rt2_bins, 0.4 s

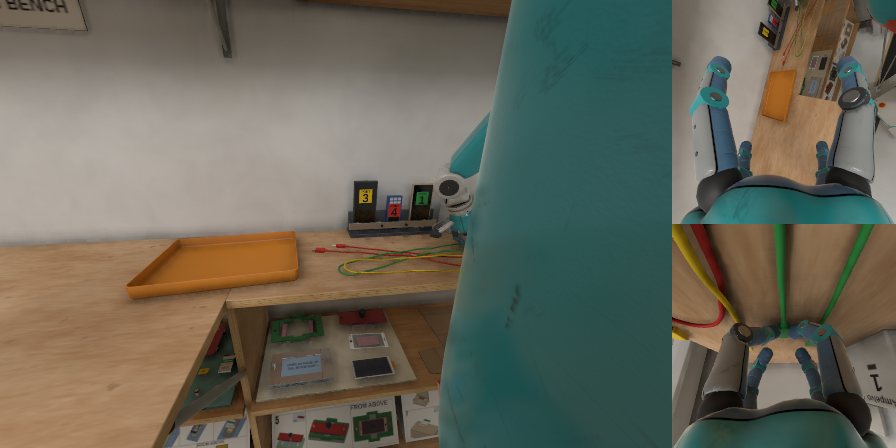R 103 -760 17, -40 -38 -83, 4 -92 40, 30, tips 0 -14 122, 14 0 122, 0 29 123, -28 0 123. L 343 41 443, 6 -83 -55, -100 -2 -9, 126, tips 0 73 123, 73 0 123, 0 -73 123, -73 0 123. Base. Head -57 20. Camera 127 -78 281, 51 -79 -34, -84 -54 0

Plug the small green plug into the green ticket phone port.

0 128 128 128 128 128 128 185 128 128 128 128 128 128 128 136 128 120 128 128 128 128 128 128 128 128 0 128 128 128 128 128 128 128 128 128 128 128 128 128 128 128 128 128
